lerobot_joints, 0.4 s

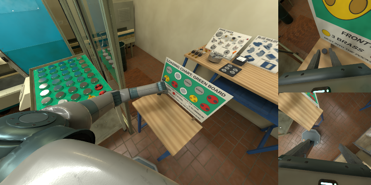R joints 131 76 -95 139 -57 104 -113, 333 -361 484, 0 0 -100, 0 -100 0, 128. L joints 45 17 -61 78 17 -75 62, 757 113 41, 54 9 -84, 16 -99 0, 38. Torso joints 942. Base. Head 25 50. Camera 126 30 763, 58 27 -77, 42 -91 0
{"right_j1.pos": 130.5, "right_j2.pos": 75.5, "right_j3.pos": -95.2, "right_j4.pos": 139.0, "right_j5.pos": -57.2, "right_j6.pos": 103.9, "right_j7.pos": -112.8, "right_grip.pos": 100, "left_j1.pos": 45.4, "left_j2.pos": 16.6, "left_j3.pos": -61.2, "left_j4.pos": 78.1, "left_j5.pos": 17.1, "left_j6.pos": -74.7, "left_j7.pos": 62.5, "left_grip.pos": 29, "t1.pos": 942.1, "forward.pos": 0.0, "left.pos": 0.0, "turn_left.pos": 0.0, "pan.pos": 25.0, "tilt.pos": 49.9}

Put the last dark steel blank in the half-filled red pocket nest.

{"right_j1.pos": 130.5, "right_j2.pos": 75.5, "right_j3.pos": -95.2, "right_j4.pos": 139.0, "right_j5.pos": -57.2, "right_j6.pos": 103.9, "right_j7.pos": -112.8, "right_grip.pos": 100, "left_j1.pos": 45.3, "left_j2.pos": 16.2, "left_j3.pos": -61.2, "left_j4.pos": 77.0, "left_j5.pos": 16.8, "left_j6.pos": -74.0, "left_j7.pos": 62.5, "left_grip.pos": 29, "t1.pos": 942.1, "forward.pos": -0.2, "left.pos": -0.1, "turn_left.pos": 0.0, "pan.pos": 25.0, "tilt.pos": 49.9}
